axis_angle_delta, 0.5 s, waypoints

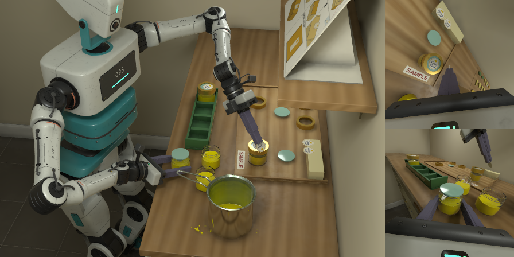R 366 12 22, 40 85 -34, 91 -43 0, 66. L 601 133 132, 62 -25 -74, 70 -26 67, 0. Base. Camera 1087 -1220 1290, -38 69 -61, 88 47 -1

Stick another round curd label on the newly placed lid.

right position: 0.0 0.0 0.0; rotation: -0.80 0.40 -0.45 0.1; gripper: 5.4
left position: -8.5 -4.1 -0.1; rotation: -0.03 -0.01 -1.00 21.7
base: 0.0 0.0 0.0
